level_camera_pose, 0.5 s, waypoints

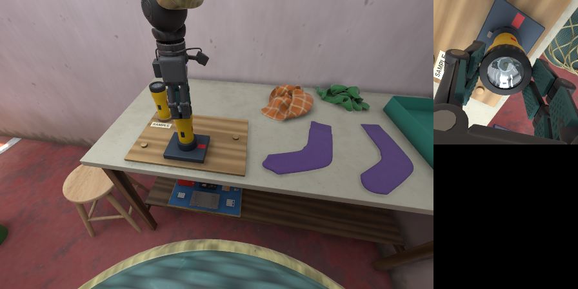R -103 291 437, -1 100 0, 8 0 -100, 58. Camera 485, 0 72 70, 100 0 0
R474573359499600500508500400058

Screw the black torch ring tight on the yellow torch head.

R474572359499600500504500400053
